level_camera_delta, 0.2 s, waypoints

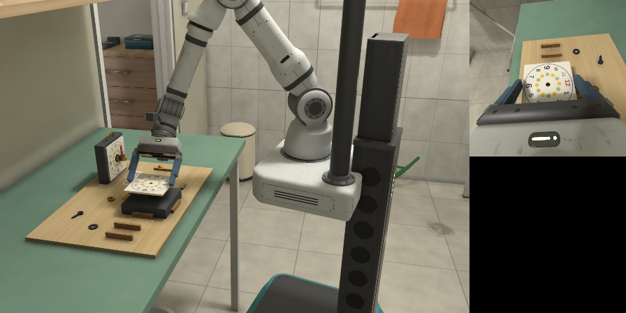R -228 535 1102, -17 65 -74, -97 0 23, 107. Camera 626, 0 39 92, 100 1 0

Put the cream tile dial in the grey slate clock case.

R500505499500500500490
